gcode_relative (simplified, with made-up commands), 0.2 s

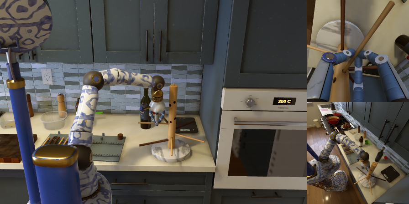R 471 -308 188, 20 0 -98, 98 2 20, 5, tips 0 -15 147, 6 5 146, -6 5 144. Base. Camera -969 -372 906, 92 5 -38, 6 -100 1

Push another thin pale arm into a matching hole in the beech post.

G91 G1 X1.2 Y0.0 Z0.8 A0.2 B-0.4 C-0.4 S5.5
M100 (thumb) 0.0 -6.8 2.6
M100 (index) 6.3 4.6 3.1
M100 (middle) -4.6 3.1 2.4
